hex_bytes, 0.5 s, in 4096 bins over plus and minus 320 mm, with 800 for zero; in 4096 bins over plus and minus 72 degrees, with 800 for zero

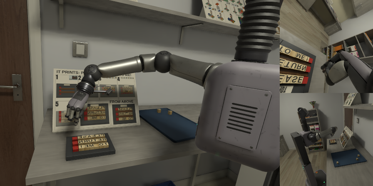R -209 272 573, -17 98 3, -13 0 -99, 0, tips 18 37 67, 15 40 104, 5 36 63, -8 33 56. Base. Camera 379, 2 23 97, 99 -10 0

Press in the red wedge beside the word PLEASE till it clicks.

8B084E67B800800800FFF800800800800800800800800800800800800800800800
